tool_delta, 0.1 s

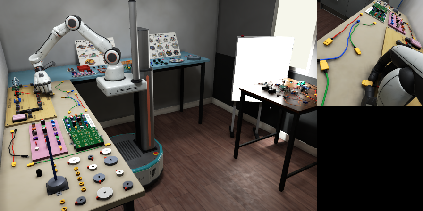R -814 666 1803, 15 99 3, 41 -3 -91, 0, tips 25 51 153, 27 81 156, 9 61 97, -14 57 87, -30 57 78. Base. Camera 1516, -1 39 92, 100 2 0

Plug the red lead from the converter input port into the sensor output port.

R502500488t502515493i502485492m500500496r500501496l500501497 B500500500
